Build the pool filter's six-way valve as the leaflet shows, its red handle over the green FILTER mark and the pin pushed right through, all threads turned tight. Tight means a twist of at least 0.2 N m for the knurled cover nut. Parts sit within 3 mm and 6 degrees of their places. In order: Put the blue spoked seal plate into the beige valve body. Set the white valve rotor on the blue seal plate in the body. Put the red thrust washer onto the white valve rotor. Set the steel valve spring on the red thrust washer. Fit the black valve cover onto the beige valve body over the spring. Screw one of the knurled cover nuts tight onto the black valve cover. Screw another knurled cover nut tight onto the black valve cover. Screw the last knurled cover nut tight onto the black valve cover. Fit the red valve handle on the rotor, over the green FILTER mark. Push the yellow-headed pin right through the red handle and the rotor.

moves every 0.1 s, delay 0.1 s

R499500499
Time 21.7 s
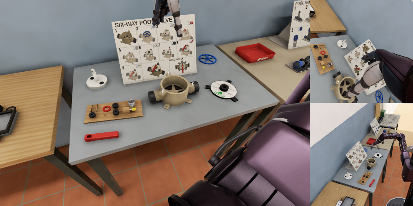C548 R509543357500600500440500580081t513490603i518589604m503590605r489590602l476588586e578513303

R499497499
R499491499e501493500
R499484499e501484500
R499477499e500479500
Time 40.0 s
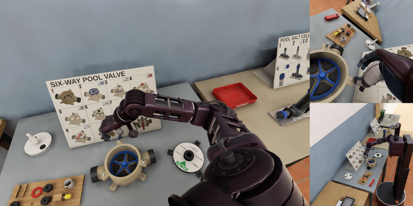C548 R461626322500600500400500498027t513520604i520559605m505559605r492534555l482533550e549597319

R485501525501508500500
R491501515501505500500
R497500506
hold
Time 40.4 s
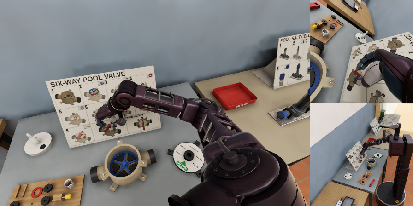C548 R455627333500600500401500511027t513520604i520559605m505559605r492534555l482533550e542597321

hold
hold
B501503500
R499500499 B502510500
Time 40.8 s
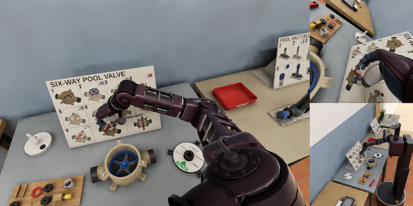C548 R455627334500600500401500511027t513520604i520559605m505559605r492534555l482533550e542597321

B504521500
B507532500
B510541500
B512550501
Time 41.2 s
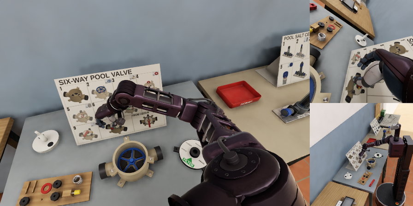C549 R454627333500600500401500511027t513520604i520559605m505559605r492534555l482533550e542598322

B513556501
B513560500
B514563500
B515564500
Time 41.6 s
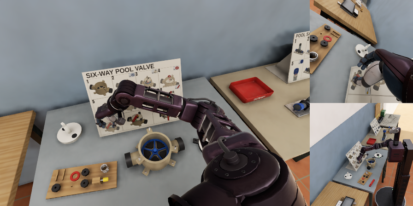C549 R454627334500600500401500511027t513520604i520559605m505559605r492534555l482533550e544597322

B514563501
B513559501
B512554500
B511547500
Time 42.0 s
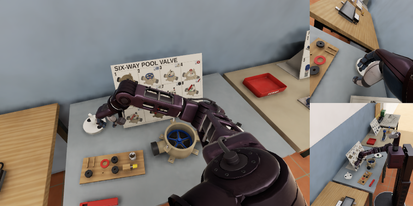C548 R455627334500600500401500511027t513520604i520559605m505559605r492534555l482533550e542597321

B508538500
B506529500
B504518500
B502508500
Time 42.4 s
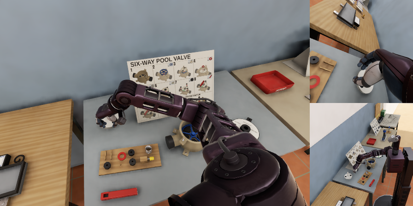C548 R455627334501600501401500511027t513520604i520559605m505559605r492534555l482533550e544597322

hold
hold
hold
hold
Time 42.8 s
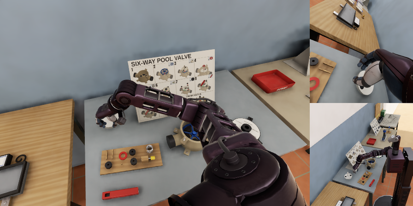C549 R455627334500600500401500511027t513520604i520559605m505559605r492534555l482533550e541597321

hold
R496499509500501500500t500498500i500502500m500502500
R492499522500502500500
R486501534500504500500
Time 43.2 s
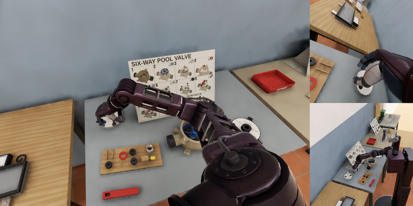C548 R454626337500600500401500512028t513519604i520560605m505560605r492534555l482533550e541597321

R482503543500505500500
R481506545500505500500
R483508540501505500500
R488508530
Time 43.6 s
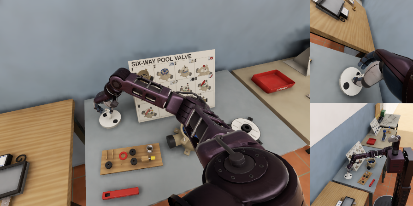C548 R448628353501600499402501518030t513518604i520561605m505561605r492534555l482533550e530595324

R492505519501502500500
R496502509
hold
hold
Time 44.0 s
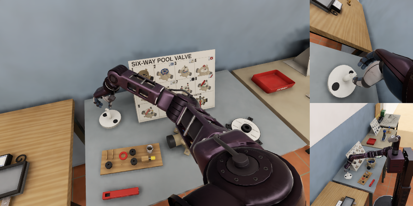C548 R444631363501600499402501521030t513518604i520561605m505561605r492534555l482533550e522593325

hold
hold
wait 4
R500509499
R500519500
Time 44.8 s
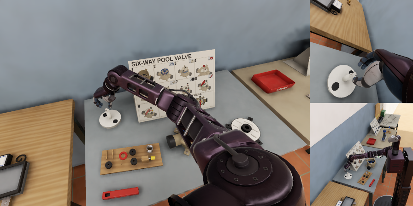C548 R444631363501600500402501521030t513518604i520561605m505561605r492534555l482533550e522593325

R500522500
R500521499t500505500i500496500m500495500
R500519499
R500516499m500495500
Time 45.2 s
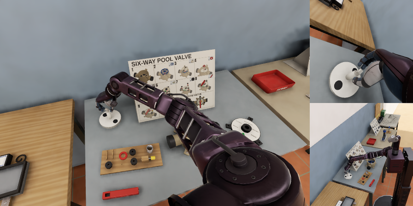C548 R444640363501600500402501521029t513518604i520560605m505560605r492534555l482533550e521596323

R500508499t500504500i500496500m500495500
R500502498i500496500m500495500
Rt500503500m500495500
Rt499503500i500496500m500495500
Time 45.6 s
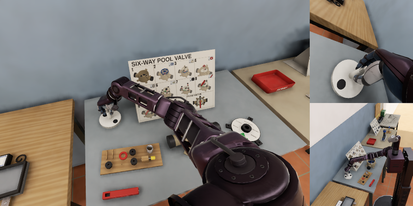C548 R444644363501600500402501521018t513524604i520555605m505553605r492534555l482533550e521597322

Rt499503500i500496500m501500500
Rt500499500i500496500
Ri500496500m500501499
Rt500505499i500499500m499495499
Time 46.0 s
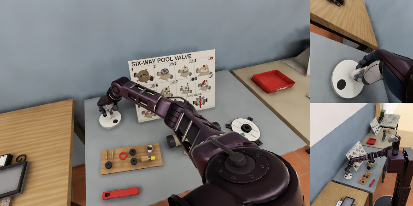C548 R444644363501600500402501521014t513525605i520551605m506552606r492534555l482533550e521597322

R500498499t500511498i499498499m499493498r500500498l500500498
R501489499t500507499i500499499m500495499
R504478498500501501500t500507498i499498499r500500497
R515469495500503500500t500508498i500497499m500494498l500500498
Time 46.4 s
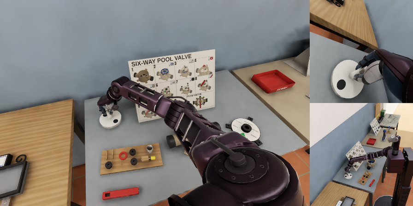C549 R444643363501600500402501521012t513526605i520550605m505551606r492534554l482533549e521597322

R527463492500505500500t500509497i499496498m500494497r500500498
R536463490500507500500t501510497m500493497r500500498l501500498
R540466488500508500500t501512496i499495498m500492496r500500498l501501498
R541470488500508500500t501513496r500500498
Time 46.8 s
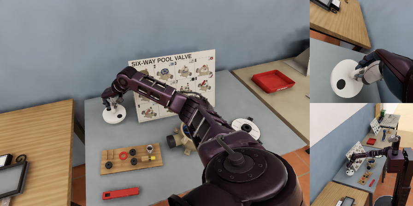C549 R455628361500600500404500528011t513526604i520550604m506550606r492534552l482533547e535594324

R541474488499507500500r500500498l500500498
R544483487499508500500t500512496r500500498l500500498
R548491486499509499500r500501498
R551496486499510499500
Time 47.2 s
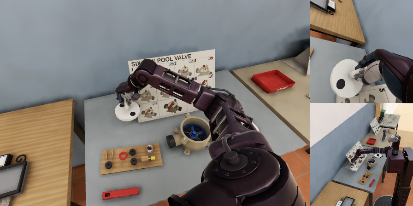C549 R473618356500600501408499540011t513526604i520550604m506550605r492534549l482534544e555589322

R552497486500510500500
R553497485500510500500e556449480
R552497485500510500500
R550497486500509499500i499496499r500501499l500501499
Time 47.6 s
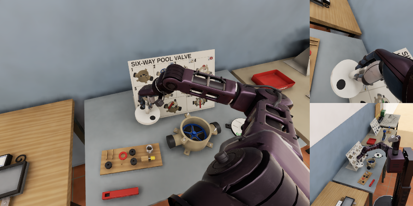C549 R495617350500600501415499553011t513526604i520550604m506550605r492535548l482534543e578575314

R547496486499508499500e513399486
R547496486499509500500
R551496487499510500500
R553496486499510500500
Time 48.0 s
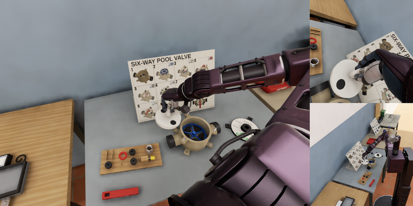C548 R517616344500600501423500564011t513526604i519550605m506550605r492535547l482535543e587536306

R552497486500510500500
R544503487500509499500
R534510489499507499500
R520515495499504499500
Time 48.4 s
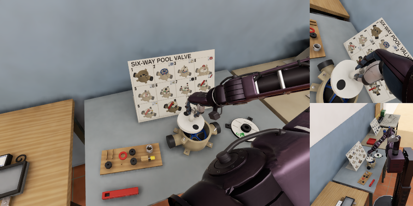C548 R539615338499600501433499575011t513526604i519550605m506550605r492535547l482535543e592525292

R507516499
R500511500
hold
hold
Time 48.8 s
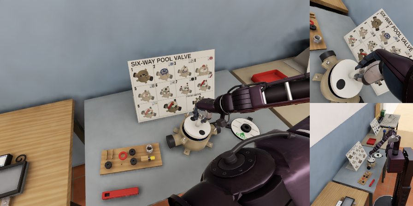C548 R544621337500600500436500577011t513526604i519550605m506550605r492535547l482535543e595530289

hold
R498508500
R497517500
R498522500
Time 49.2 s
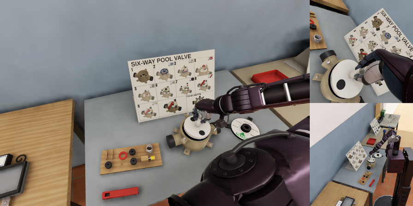C548 R544623337500600500436500577011t513526604i519550605m506550605r492535547l482535543e596531290

R499522500
R499517500i500497499m499491496r499501500
R498512500
R498509499
